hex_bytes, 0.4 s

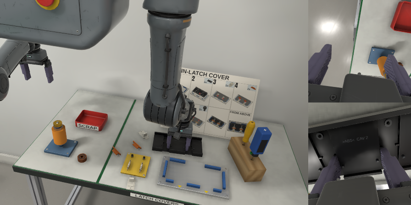R 167 791 841, 1 100 0, 99 -1 -11, 71. L -442 566 965, 6 100 -1, 98 -6 -19, 94. Base. Camera 1614, 4 56 83, 100 -8 0

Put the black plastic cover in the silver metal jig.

7F98067978008008005C7800800800800800800000800800800
